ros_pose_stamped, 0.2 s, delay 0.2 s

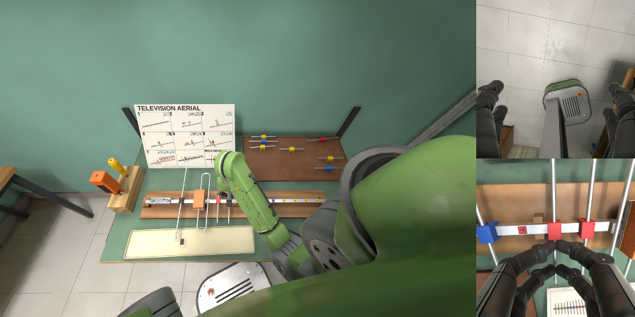R 404 -134 81, 16 -1 -99, 41 91 6, 0, tips 18 -6 147, 18 8 147, -18 7 147, -18 -7 147. L 19 541 134, 0 0 -100, 96 -28 0, 126, tips 18 74 147, 18 -74 147, -18 -74 147, -18 74 147. Base. Head -25 55. Camera 97 -30 770, 52 -24 -82, -42 -91 0
right_pose: {position: {x: 0.4036, y: -0.1344, z: 0.0805}, orientation: {x: 0.213, y: 0.974, z: 0.012, w: 0.079}}
right_gripper: {position: 0.0000}
right_thumb: {thumb_x: 0.0181, thumb_y: -0.0060, thumb_z: 0.1470}
right_index: {index_x: 0.0184, index_y: 0.0076, index_z: 0.1472}
right_middle: {middle_x: -0.0184, middle_y: 0.0069, middle_z: 0.1474}
right_ring: {ring_x: -0.0184, ring_y: -0.0067, ring_z: 0.1475}
left_pose: {position: {x: 0.0194, y: 0.5408, z: 0.1345}, orientation: {x: -0.800, y: -0.599, z: -0.001, w: 0.002}}
left_gripper: {position: 0.1261}
left_thumb: {thumb_x: 0.0184, thumb_y: 0.0740, thumb_z: 0.1466}
left_index: {index_x: 0.0184, index_y: -0.0741, index_z: 0.1465}
left_middle: {middle_x: -0.0184, middle_y: -0.0741, middle_z: 0.1465}
left_ring: {ring_x: -0.0184, ring_y: 0.0741, ring_z: 0.1465}
base: {forward: 0.0000, left: 0.0000, turn_left: 0.000}
head: {pan: -0.436, tilt: 0.961}

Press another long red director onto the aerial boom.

right_pose: {position: {x: 0.3943, y: -0.1297, z: 0.0819}, orientation: {x: 0.212, y: 0.970, z: -0.022, w: 0.115}}
right_thumb: {thumb_x: 0.0183, thumb_y: 0.0116, thumb_z: 0.1377}
right_index: {index_x: 0.0184, index_y: -0.0160, index_z: 0.1335}
right_middle: {middle_x: -0.0184, middle_y: -0.0177, middle_z: 0.1329}
right_ring: {ring_x: -0.0184, ring_y: 0.0180, ring_z: 0.1331}
left_pose: {position: {x: 0.0199, y: 0.5406, z: 0.1345}, orientation: {x: -0.800, y: -0.599, z: -0.001, w: 0.002}}
